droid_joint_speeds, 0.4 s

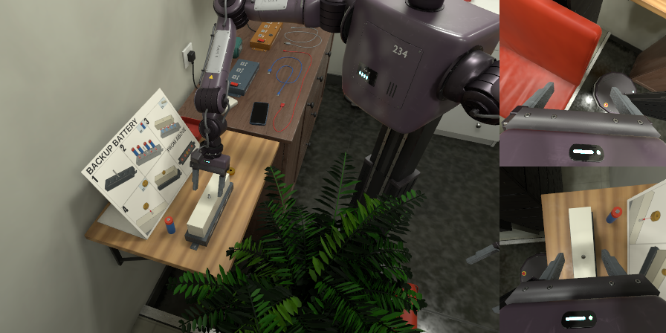R joints 79 55 -114 97 -36 -10 -91, 514 -220 991, 30 23 -93, 61 -79 0, 72. L joints -26 117 -90 120 56 15 -116, 138 446 1060, 49 -28 -83, -47 -88 3, 110. Torso joints 946. Base. Camera 816 441 1879, -39 -55 -74, -83 56 1

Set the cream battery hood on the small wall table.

[-0.01, -0.01, 0.00, -0.02, 0.01, 0.00, 0.00, 0.35, 0.00, 0.00, 0.00, 0.00, 0.00, 0.00, 0.00, 0.00, 0.000, 0.000, 0.000, 0.000]
